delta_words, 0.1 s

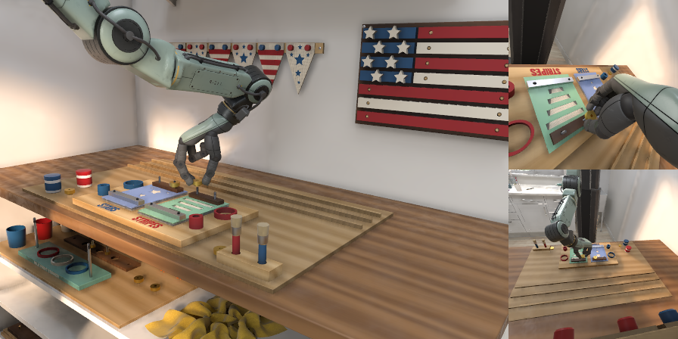R -131 295 1076, -3 100 1, -100 -3 10, 19, tips 20 37 148, 31 74 149, 8 76 149, -13 52 67. Base. Camera 380, 0 24 97, 100 -2 0

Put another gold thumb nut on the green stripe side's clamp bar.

R left 1 down 3 near 1 tipaway 0 close 15t501507498i499497499m500496499r500500500 B500500500
